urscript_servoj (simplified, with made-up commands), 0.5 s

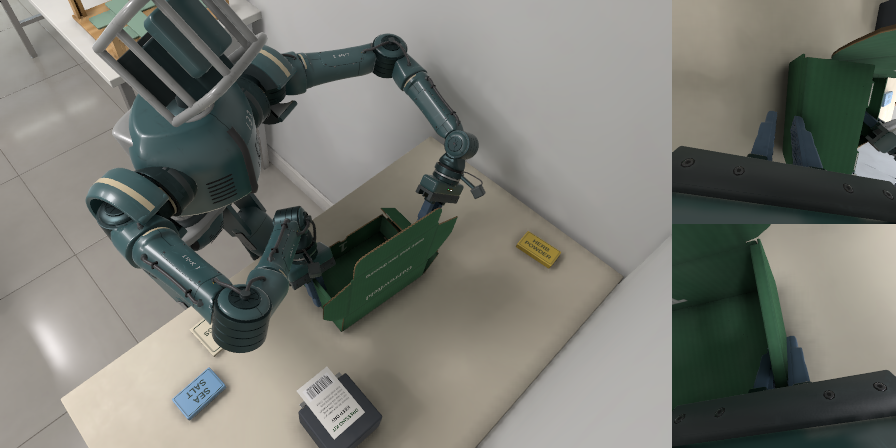R joints 99 17 -116 127 62 -89 139, 368 -82 23, 45 -22 -86, -42 -91 1, 9. L joints 88 53 -98 86 127 -65 -7, 501 188 70, -5 -62 -78, -48 -67 57, 19. Torso joints 363. Base. Camera 612 -520 1046, -25 51 -82, 88 47 3
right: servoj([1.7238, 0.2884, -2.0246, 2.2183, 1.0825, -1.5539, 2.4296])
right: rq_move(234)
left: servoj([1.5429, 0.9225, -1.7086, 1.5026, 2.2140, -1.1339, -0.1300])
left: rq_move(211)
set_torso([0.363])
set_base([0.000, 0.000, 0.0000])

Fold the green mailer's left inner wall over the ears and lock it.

right: servoj([1.7180, 0.2666, -2.0387, 2.2071, 1.0716, -1.5673, 2.4379])
right: rq_move(252)
left: servoj([1.4925, 0.9187, -1.6466, 1.5128, 2.3315, -1.1639, -0.1669])
left: rq_move(172)
